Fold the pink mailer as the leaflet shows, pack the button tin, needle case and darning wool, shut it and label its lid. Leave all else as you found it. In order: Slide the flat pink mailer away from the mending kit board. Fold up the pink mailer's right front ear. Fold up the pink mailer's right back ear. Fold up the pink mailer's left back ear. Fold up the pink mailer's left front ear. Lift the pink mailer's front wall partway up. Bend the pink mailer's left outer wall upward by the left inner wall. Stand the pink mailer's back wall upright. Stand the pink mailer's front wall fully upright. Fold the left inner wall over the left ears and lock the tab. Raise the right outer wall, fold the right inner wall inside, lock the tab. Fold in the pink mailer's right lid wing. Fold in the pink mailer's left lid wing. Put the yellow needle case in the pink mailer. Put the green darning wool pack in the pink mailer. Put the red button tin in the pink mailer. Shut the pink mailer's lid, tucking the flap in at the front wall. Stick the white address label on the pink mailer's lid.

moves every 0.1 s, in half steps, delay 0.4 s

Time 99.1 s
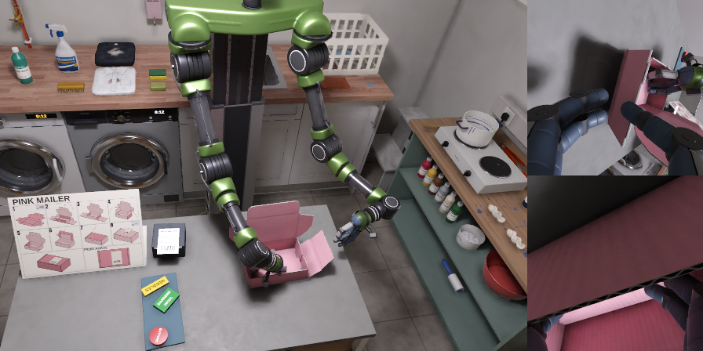C545 R536835460499592539401495510060t500461645i512539647m488538646e481762515 L602816481433564463444423469019t500518645i512482646m488482646e591773568

L464528489501504499500
L461516486501506499500
L456508483501506499500
Rt500505501i500482499 L444500478500510500500
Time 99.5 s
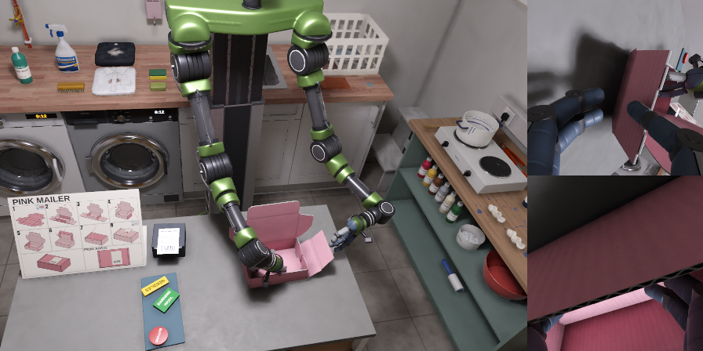C545 R536835460499592539401495510060t500461645i512539647m488538646e481762515 L597822480433564463444423469024t500521646i512481646m488481646e590773567

L437498477500512500500
L440492477500512500500
L448488479500510500500
Rt500504500 L456480483500508500500
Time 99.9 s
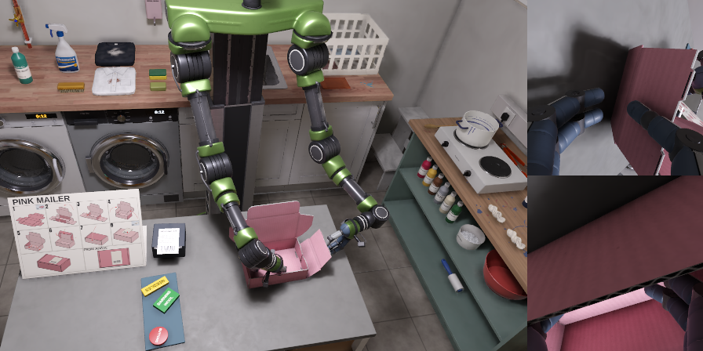C545 R536835460499592539401495510060t500461645i512539647m488538646e481762515 L590824478432564466443423471024t500521646i512481646m488481646e588773566

L460476487500508500500
L461476489500510500500
L461478489501510499500
Rt500504499 L460488487500510497500
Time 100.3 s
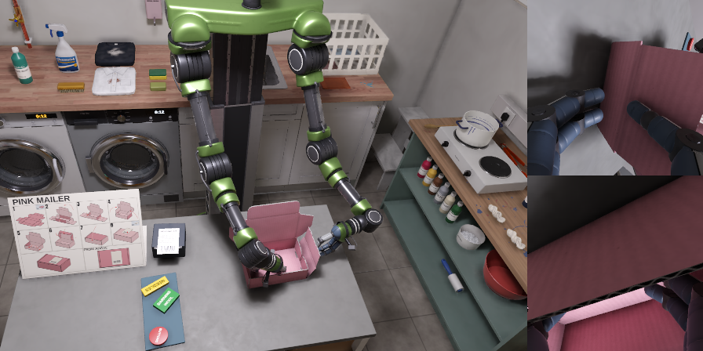C545 R536835460499592539401495510060t500461646i512538647m488538646e481762515 L581822475430564470441423475023t500521645i512481646m488481646e585773564

L461500489501508496500
Ri500483498 L464516491503506494500
L471526493504504490500
Rt500503500 L476532494505504483500
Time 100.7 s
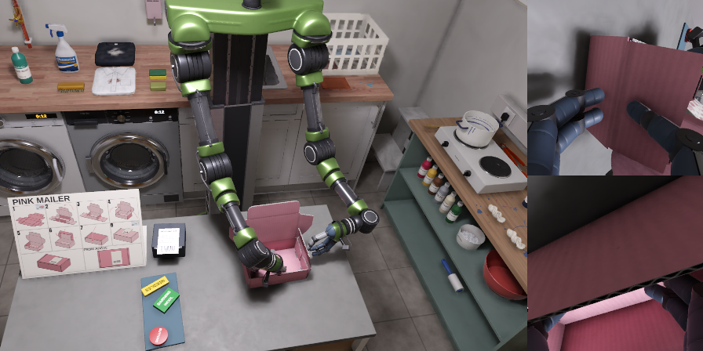C545 R536835460499592539401495510060t500461646i512538647m488538646e481762515 L575819473429565474439424478023t500521645i512481646m488481646e583773563

L481532496509504476500
Rt500502500 L483526498510504466500
Ri500484499 L484520499514502458500
L486516501512502454500
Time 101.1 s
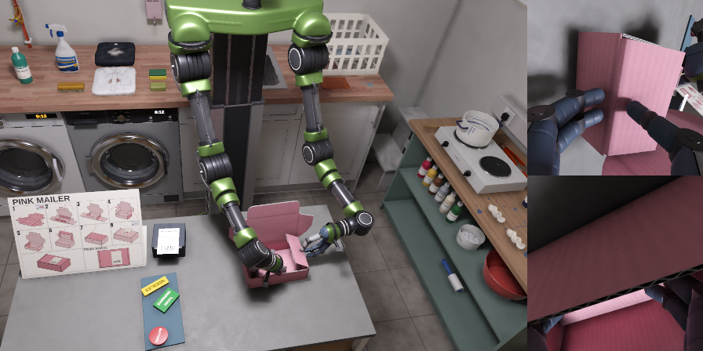C545 R535835460499592539401495510059t500462645i512538646m488538646e481762515 L570821472431569477435427479024t500521645i512481646m488481646e581773562

Rt500502501 L487514499514500453500
Ri500484500 L490514499514500453500
Ri500485500 L489516500514498453500
L490522502512498451500t500498500
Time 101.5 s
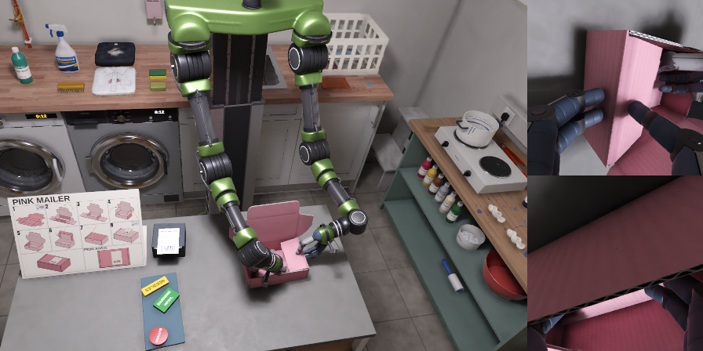C545 R535835460499592539401495510059t500461645i512537646m488538646e481762515 L568824472447583483421444476025t500522646i512481646m488480646e577775563

L489528503511498453500m500500501
Rt500502500 L492536506508500461500
Ri500486500 L495542506505500472500t500497500
Rt500501500 L499534504
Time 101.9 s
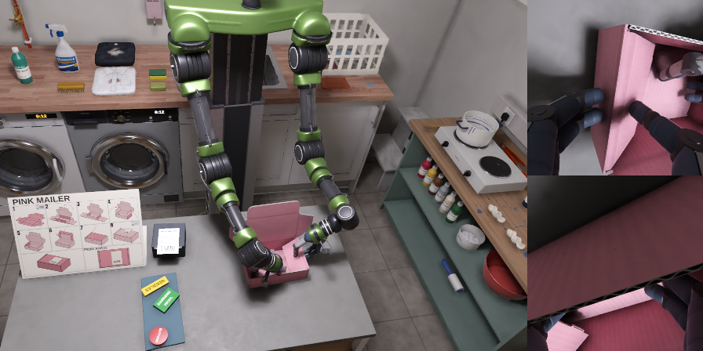C545 R535835460499592539401495510059t500461646i512537646m488538646e481762515 L567827472471595489409469472026t500523646i512480646m488480646e572776564

L500522503
Ri500487500 Lt500497499
Lt500497499m500502499
hold
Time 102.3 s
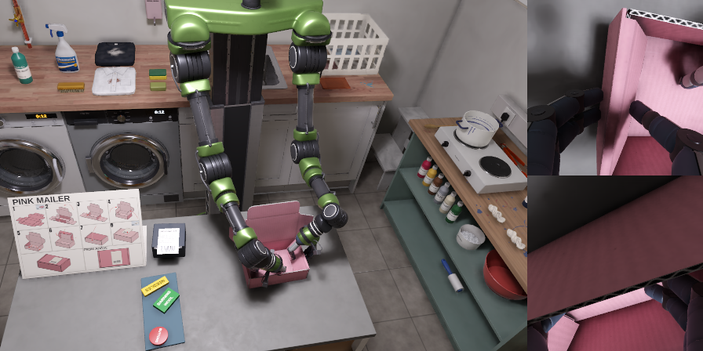C545 R535835460499592539401495510059t500461645i512537646m488538646e481762515 L566832473488599493405487472026t500522646i512480646m488479647e569777565

Ri500488500
hold
Lt500499500i500504500m500501500
Ri500488501 L503504500
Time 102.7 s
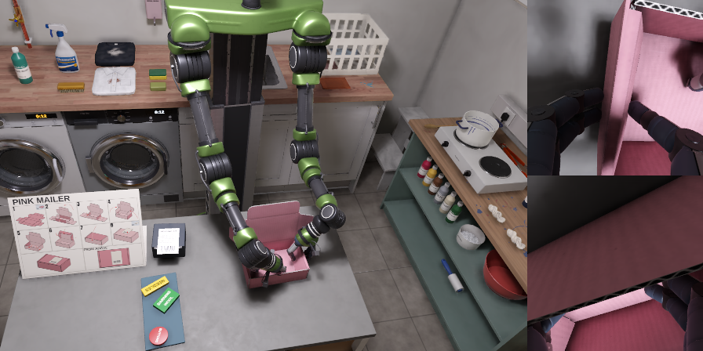C545 R535835460499592539401495510059t500461645i512537646m488538646e481762515 L566833473489599492405488472024t500521646i512480646m488480647e569777566

Ri500489501 L504504501i500504500
L504504501t500493498i500503499m500505499
L504506501t500482493i500510496m500513496
Rt500500501 L506506503t500472486i500518492m500520491
Ri500490501 L506506503t500470485i500519492m500521491
L507506504i500519492
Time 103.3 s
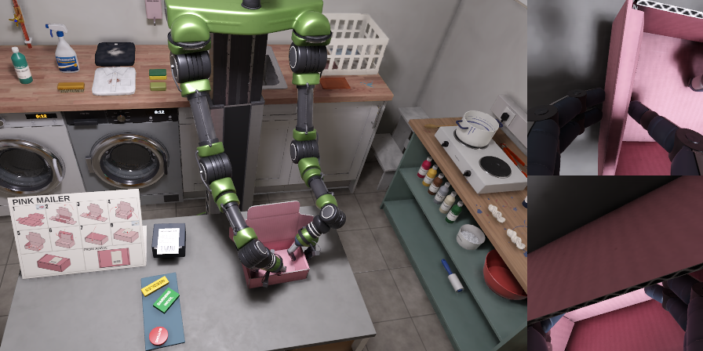C545 R535835460499592539401495510059t500461645i512537646m488538646e481762515 L567833473489599492405488472023t500522646i512483647m488480647e569777566

Ri500491501 L507506504503498500500
Lt500472486
hold
Ri500492501
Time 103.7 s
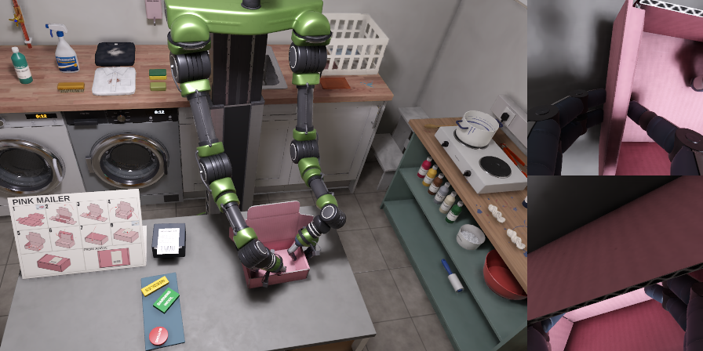C545 R535835460499592539401495510059t500461646i512536647m488538646e481762515 L567833473489599492405487472018t500519644i512484645m488483646e569777566

hold
Rt500500499i500493501
hold
Ri500494501
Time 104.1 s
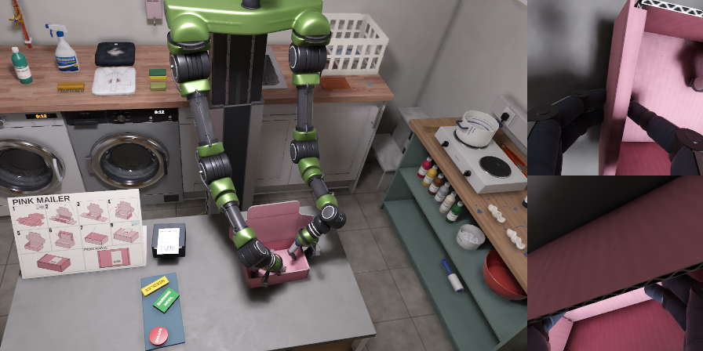C545 R535835460499592539401495510059t500461646i512536647m488538646e481762515 L567834473489599493405487471018t500519644i512485645m488484646e569777566

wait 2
Rt500500501i500495501 L509506505497500509500
L510504504496500519500
L512504505495500526500
Rt500500501i500495501 L512502505495500528500
Ri500496502 L512500505494500530500
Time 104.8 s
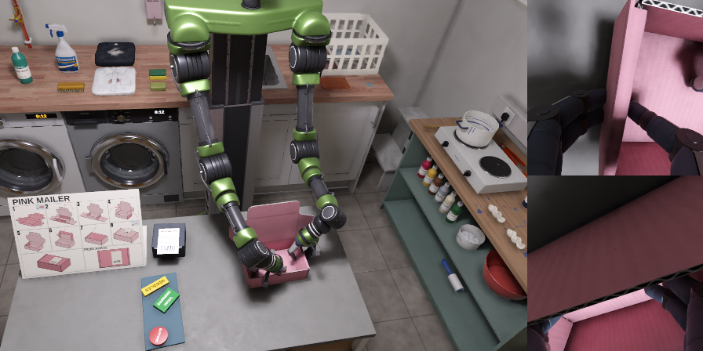C545 R535835460498592539401494510059t500461645i512536646m488538646e482762514 L567834473489599493405487471018t500519644i512485645m488484646e569777566

L510500504493500529500i500515494m500517493
L507498504
L504496504498498511500
Rt500498500 L503496503
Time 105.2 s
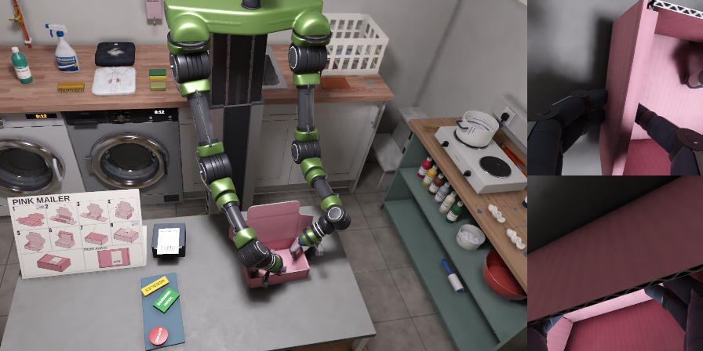C545 R535835460499592539401495510059t500462645i512537646m488538646e481762515 L567834474476596490408474472016t500519645i512487644m488486645e572777566

Rt500497500 Lt500478488i500514494m500516493
Ri500495501
hold
Rt500497501
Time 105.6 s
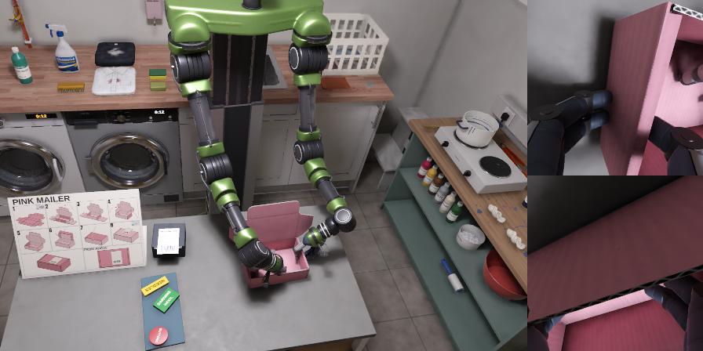C545 R536835460499592539401495510058t500463646i512538647m488538646e481762515 L568834474466593487411464473006t500512643i512490643m488488644e573777566

Rt500496501
L499498501501500496500t500482491i500511496m500514495
L497498500505500483500t500484493i500509497m500512496
L494500500507500471500t500486494i500507498m500510497
Rt500496501i500496502 L494504500510500466500t500487495i500506498m500509497
Rt500495501 L493508499509500464500t500489495m500508497
Ri500497502 L494510500509500464500t500490496i500506498
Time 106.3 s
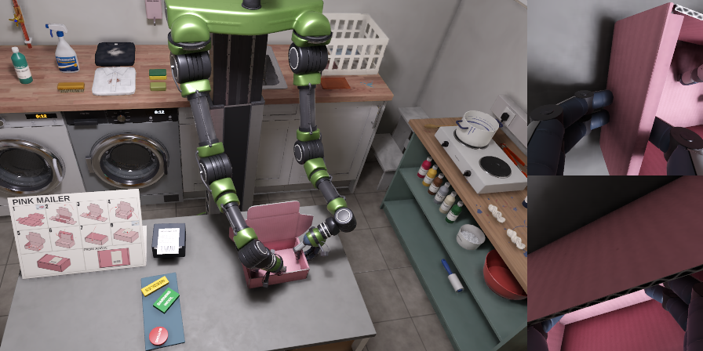C545 R535835460499592539401495510059t500462645i512537646m488538646e481762515 L568834474467594487411465472006t500512643i512490644m488489644e573777566

L496510499507500471500t500491496m500508497
Rt500495500 L497510500t500492497
Li500505498
Ri500498502 L500510500503500497500m500507497
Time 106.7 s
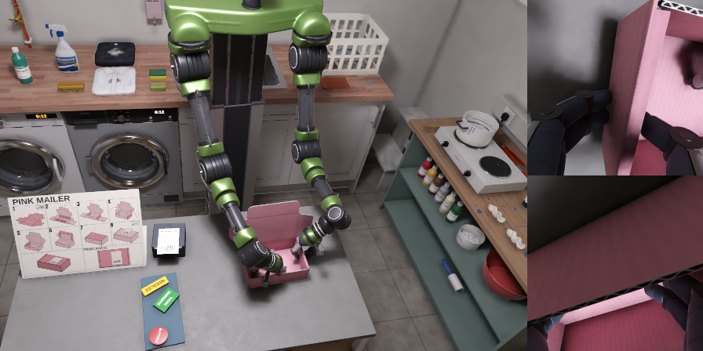C545 R535835460499592539401495510059t500462646i512537646m488538646e481762515 L568834474486599492406484471005t500511643i512490644m488488645e569777566

Lt500493497
Lm500507498
Ri500499501 Lt500495498i500504499m500505498
Lt500498500i500501500m500502500
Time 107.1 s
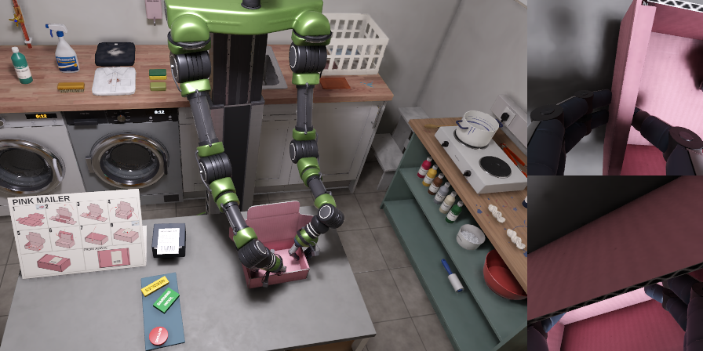C545 R535835460499592539401495510059t500461645i512537646m488538646e481762514 L568834474496600494404494471005t500511643i512489644m488488645e568777566

Lt500501500i500499500m500499500
Ri500500502 Lt500502500i500498500m500498500
Rt500494501 L500504500t500503500i500497500m500497500
Lt500504500i500496500m500496500
Lt500515501i500486501m500486501
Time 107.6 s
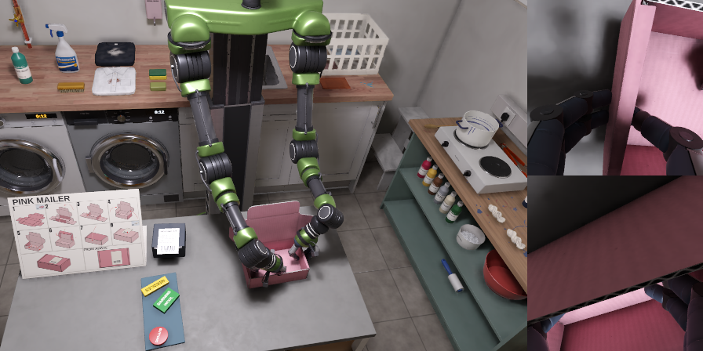C545 R535835460499592539401495510059t500462645i512537646m488538646e481762515 L568835474496600495404495471006t500512643i512489644m488488645e568777565

Lt500516502i500485502m500486502
Li500487502m500488502
Ri500500502 Lm500493501
Ri500501502 Li500496500
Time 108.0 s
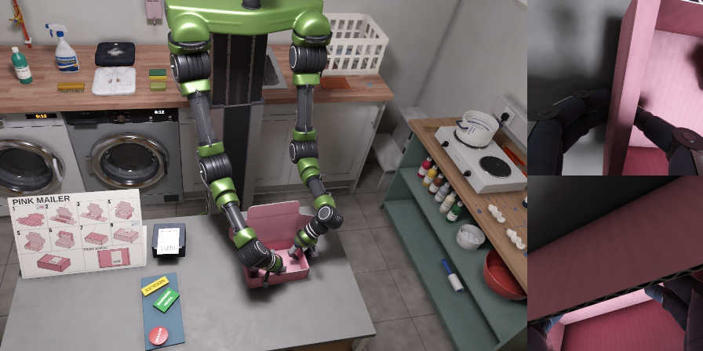C545 R535835460499592539401495510059t500462645i512537646m488538646e481762515 L568835474496600495404495471014t500516643i512485644m488484645e568777566

Rt500493500 Lt500502500i500498500
hold
hold
Rt500494501i500501503
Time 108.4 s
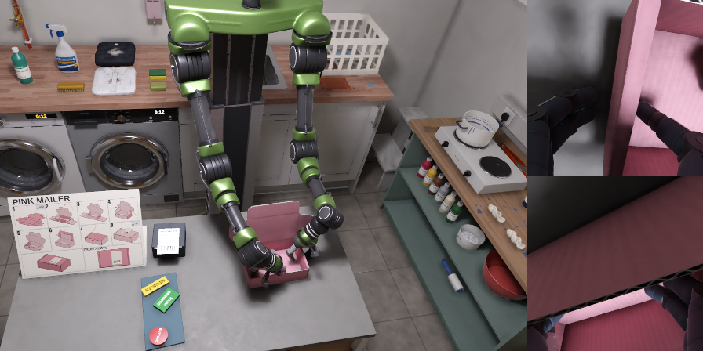C545 R535835460499592539401495510059t500462645i512537646m488538646e481762515 L568835474496600495404495471042t500530645i512471646m488471647e568777566

hold
Ri500502503
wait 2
Rt500496500i500502502
hold
L500502500
hold
Rt500497501
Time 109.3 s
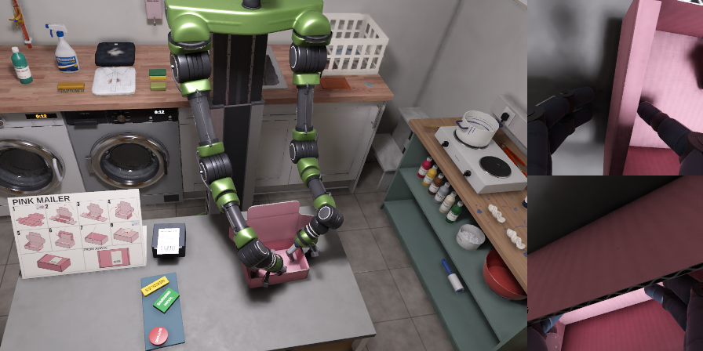C545 R536835460499592539401494510061t500460646i512538647m488538646e481762514 L568835474496600495404495471045t500532645i512470646m488470647e568777566

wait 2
Rt500497500 L500462494503500500500
L500424489506500500500
Ri500502501 L499408486
L500422489506498500500
L500446492
L495462493503500503500
